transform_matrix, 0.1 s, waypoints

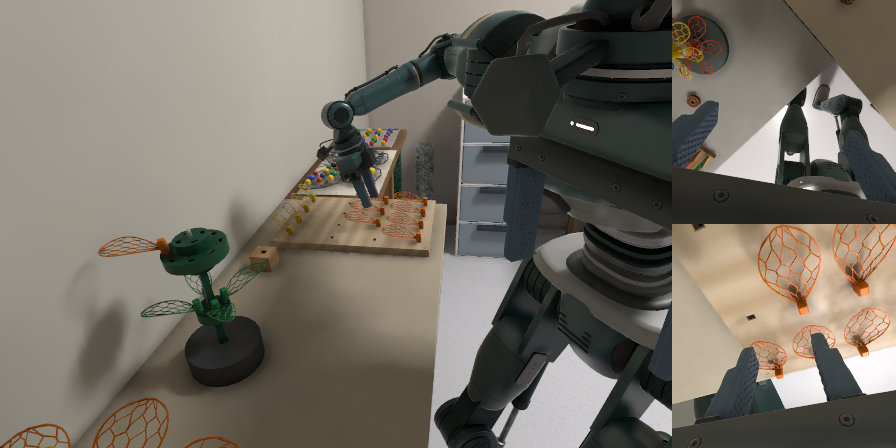R 188 -481 92, -25 19 -95, -61 -79 1, 47. L 312 236 345, 0 0 -100, -1 -100 0, 110. Base. Camera 512 404 518, -23 -86 -46, -95 30 -9
right matrix: 0.747 -0.614 -0.253 0.188 -0.585 -0.789 0.187 -0.481 -0.315 0.008 -0.949 0.092; gripper: 0.047
left matrix: 1.000 -0.008 0.003 0.312 -0.008 -1.000 -0.004 0.236 0.003 0.004 -1.000 0.345; gripper: 0.110
base: 0.000 0.000 0.000

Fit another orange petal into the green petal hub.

right matrix: 0.778 -0.529 -0.337 0.165 -0.494 -0.848 0.192 -0.495 -0.388 0.017 -0.922 0.062
left matrix: 1.000 0.000 0.000 0.312 0.000 -1.000 0.000 0.236 0.000 0.000 -1.000 0.345
